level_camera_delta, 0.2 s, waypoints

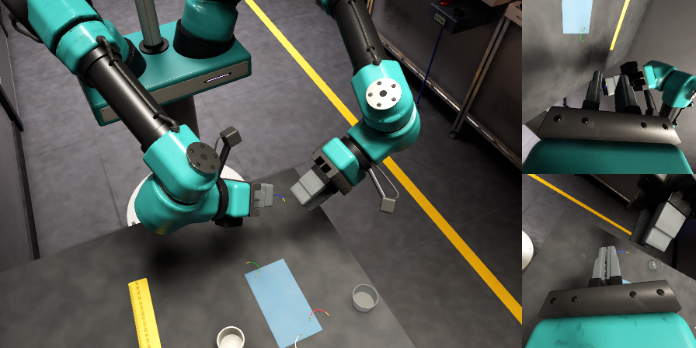R 3 621 476, 75 50 43, 66 -51 -55, 1. L 73 603 460, -75 50 -43, -41 -86 -30, 24. Camera 1607, 0 76 65, 100 0 0

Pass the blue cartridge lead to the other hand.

R500501500500501500501 L501500500500500500500
